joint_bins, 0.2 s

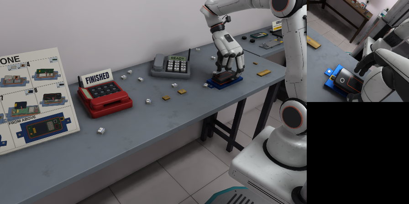R joints 21 24 90 -53 127 123, 460 -206 51, 1 -1 -100, -99 15 -1, 67, tips 21 22 177, 34 111 178, 9 110 178, -14 57 91, -31 56 82. Torso joints 385. Base. Camera -55 822 616, 57 -59 -56, -71 -71 2

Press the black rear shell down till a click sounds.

128 121 125 116 146 115 125 128 128 128 128 128 128 128 128 128 128 128 129 128 128 128 128 128 128 128
